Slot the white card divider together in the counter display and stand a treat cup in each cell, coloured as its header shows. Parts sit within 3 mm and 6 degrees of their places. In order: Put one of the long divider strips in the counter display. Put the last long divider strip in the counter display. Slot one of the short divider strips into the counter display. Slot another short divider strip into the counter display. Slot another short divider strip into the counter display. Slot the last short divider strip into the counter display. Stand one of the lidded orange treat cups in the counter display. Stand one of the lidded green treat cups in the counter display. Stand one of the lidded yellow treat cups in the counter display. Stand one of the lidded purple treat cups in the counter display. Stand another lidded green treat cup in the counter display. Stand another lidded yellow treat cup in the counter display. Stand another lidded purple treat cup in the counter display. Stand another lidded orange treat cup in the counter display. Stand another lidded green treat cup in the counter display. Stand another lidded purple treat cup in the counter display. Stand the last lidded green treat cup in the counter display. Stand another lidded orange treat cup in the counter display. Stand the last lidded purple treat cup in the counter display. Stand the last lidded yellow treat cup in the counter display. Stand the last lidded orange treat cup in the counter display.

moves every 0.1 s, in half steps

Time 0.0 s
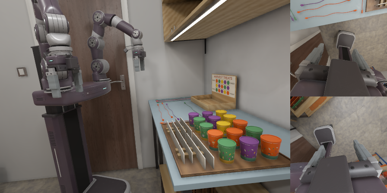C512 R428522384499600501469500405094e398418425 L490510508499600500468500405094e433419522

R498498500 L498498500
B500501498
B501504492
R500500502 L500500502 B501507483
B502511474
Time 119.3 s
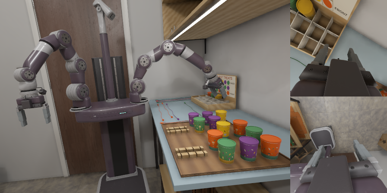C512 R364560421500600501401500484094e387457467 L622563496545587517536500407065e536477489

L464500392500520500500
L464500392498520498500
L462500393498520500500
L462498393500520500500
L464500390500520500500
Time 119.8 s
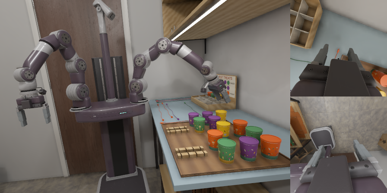C512 R364560420500600501401500484094e387457467 L612563465549587508517500401065e529475479

L464500392498518498500
L462500393498518498500
L462500393498520500500
L462500393498520500500
L464500394500520500500
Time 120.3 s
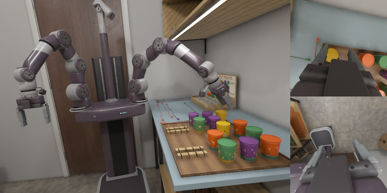C512 R364560420500600501401500484094e387457467 L603564436550586499500499400065e525476468

L462500395500520498500
L462500393498520498500
L462498393498520498500
L462500395500520500500
L462500395500520500500
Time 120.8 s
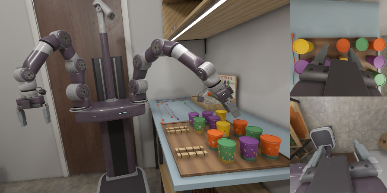C512 R364560420500600501401500484094e387457467 L594564408550586491482500402065e522480456

L462500395498520498500
L462498395498520498500
L462498395498520498500
L462500395498518498500
L465502400500518498500
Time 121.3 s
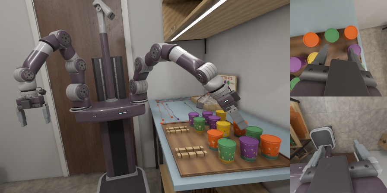C512 R364560420500600501401500484094e387457467 L584564380549585482466500406065e520488443

L470506418
L478510439498506500500
L487508468
hold
hold
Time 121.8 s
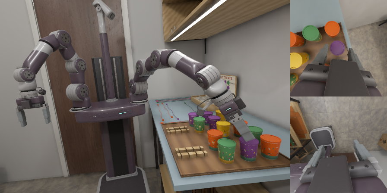C512 R364560420500600501401500484094e387457467 L580566366548585479460500408065e519495435

hold
hold
hold
hold
L501496504
hold
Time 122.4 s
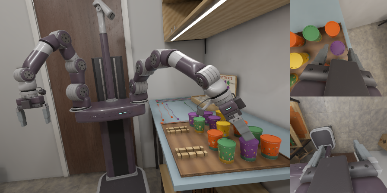C512 R364560420500600501401500484094e387457467 L580566366548585479460500408065e519495435

hold
hold
L498516502
L499534504
L501538504
L500530502
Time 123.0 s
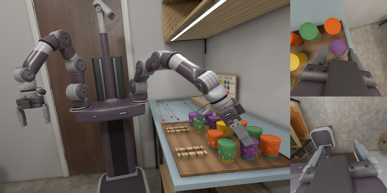C512 R364560420500600501401500484094e387457467 L580571367548585479460500408065e520497435

L498518502
L498508500500500500487
hold
hold
hold
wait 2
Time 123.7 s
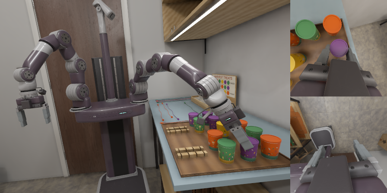C512 R364560420500600501401500484094e387457467 L580575367548585479460500408054e520499434

L498460502
L501424504
L501410508
L503420516500496500500
L511436533500492500500
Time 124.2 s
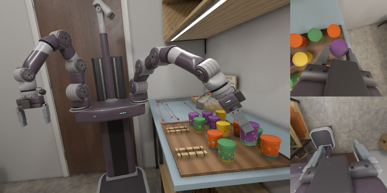C512 R364560420500600501401500484094e387457467 L580559368548585479461500408054e519491437

L519458556500490500500
L528480581500486500500
L533492600502480500500
L536498608502478500500
L536500610500478500500
